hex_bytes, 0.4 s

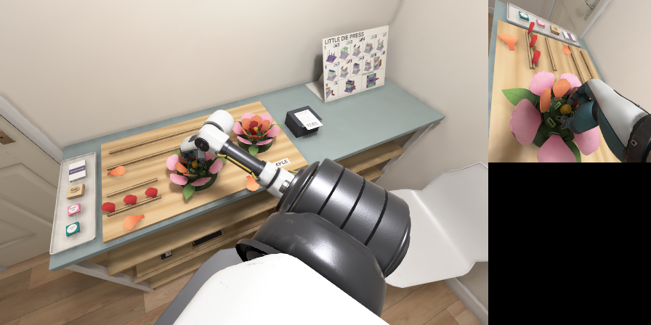R -181 605 457, -2 100 -3, -96 -2 28, 14, tips 15 26 124, 15 68 126, 6 43 73, -10 40 65, -22 39 59. Base. Head -53 53. Camera 691, 0 80 60, 100 0 0

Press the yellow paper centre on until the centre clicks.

8128107058407B7804DEA7FF8108068007E1801800800800800800800800800800800800800800800
